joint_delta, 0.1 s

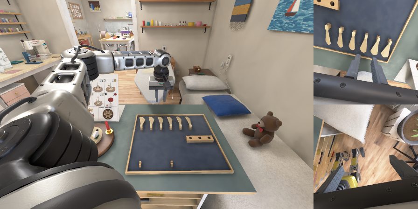R joints 161 65 -120 108 128 -115 44, 300 -320 454, 0 0 -100, 0 -100 0, 110. L joints 109 70 -112 84 92 -83 64, 462 469 206, 6 7 -100, -78 63 0, 27. Torso joints 417. Base. Head 50 34. Camera 97 67 539, 53 63 -56, 77 -64 0

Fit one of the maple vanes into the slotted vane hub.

L463535494502502533470506 B500500500
